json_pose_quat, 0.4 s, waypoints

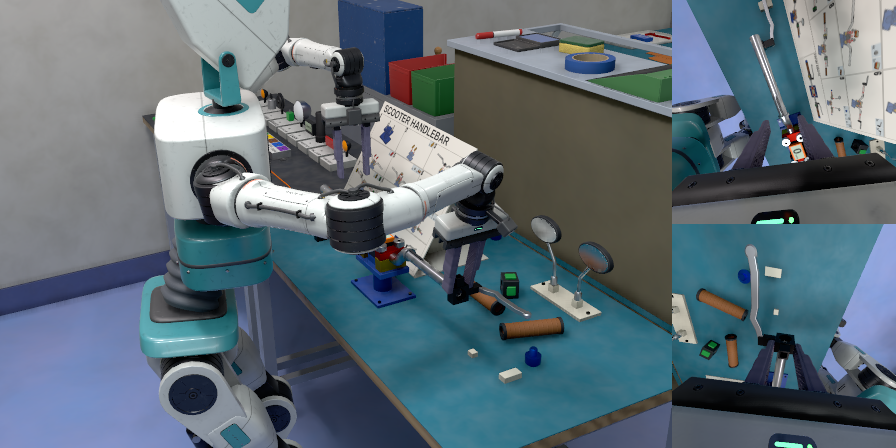R 477 -261 172, -7 25 -97, -96 -27 0, 35. L 364 192 252, 0 -6 -100, 100 7 0, 52. Base. Camera 40 -1574 930, 14 90 -41, 98 -17 -5
{"right": {"position": [0.477, -0.261, 0.172], "rotation": [0.078, -0.790, 0.600, 0.102], "gripper": 0.035}, "left": {"position": [0.364, 0.192, 0.252], "rotation": [0.022, 0.682, 0.730, -0.021], "gripper": 0.052}, "base": [0.000, 0.000, 0.000]}

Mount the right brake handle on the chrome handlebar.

{"right": {"position": [0.448, -0.150, 0.172], "rotation": [0.077, -0.788, 0.602, 0.104], "gripper": 0.026}}
